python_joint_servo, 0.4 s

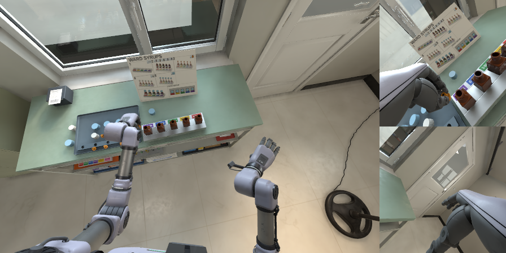R joints -26 7 135 139 58 -140, 390 -304 244, 37 -38 -85, 75 -42 52, 96, tips 15 -12 123, 26 105 124, 5 106 125, -16 106 122, -40 102 103. L joints -1 8 104 2 -67 9, 481 322 165, 0 0 -100, -99 -12 0, 4, tips 15 -38 124, 21 -57 125, 5 -57 125, -12 -43 56, -28 -40 51. Torso joints 609. Base. Camera 216 6 916, 36 4 -93, 10 -99 0
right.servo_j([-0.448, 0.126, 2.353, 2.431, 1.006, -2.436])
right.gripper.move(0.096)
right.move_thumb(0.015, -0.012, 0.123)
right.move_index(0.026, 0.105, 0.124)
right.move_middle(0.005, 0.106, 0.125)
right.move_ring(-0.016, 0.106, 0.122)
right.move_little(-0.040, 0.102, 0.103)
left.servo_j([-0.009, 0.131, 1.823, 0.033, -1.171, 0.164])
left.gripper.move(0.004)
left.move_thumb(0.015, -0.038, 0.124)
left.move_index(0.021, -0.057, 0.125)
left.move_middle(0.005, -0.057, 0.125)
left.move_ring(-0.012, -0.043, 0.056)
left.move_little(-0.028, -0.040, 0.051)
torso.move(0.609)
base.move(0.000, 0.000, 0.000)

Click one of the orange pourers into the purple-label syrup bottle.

right.servo_j([-0.448, 0.123, 2.353, 2.430, 1.004, -2.437])
left.servo_j([-0.018, 0.061, 1.782, -0.039, -1.071, 0.156])
left.gripper.move(0.000)
left.move_thumb(0.017, -0.050, 0.119)
left.move_index(0.020, -0.049, 0.122)
left.move_middle(0.005, -0.052, 0.122)
left.move_ring(-0.012, -0.042, 0.056)
left.move_little(-0.027, -0.040, 0.051)
